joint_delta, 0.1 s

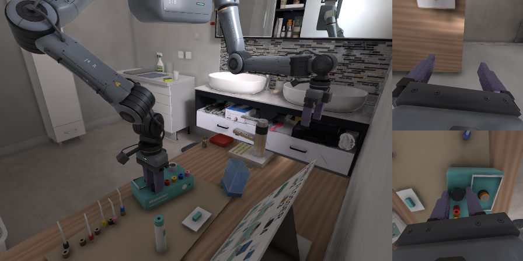R joints 32 56 -80 93 -48 -31 13, 313 -326 879, 1 0 -100, -99 -16 -1, 36. L joints 15 1 1 85 5 -99 -6, 518 266 1013, 0 0 -100, 0 100 0, 94. Torso joints 671. Base. Camera 823 -595 1320, -69 60 -41, 65 76 0

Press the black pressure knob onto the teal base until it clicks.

R500501501502499500501500
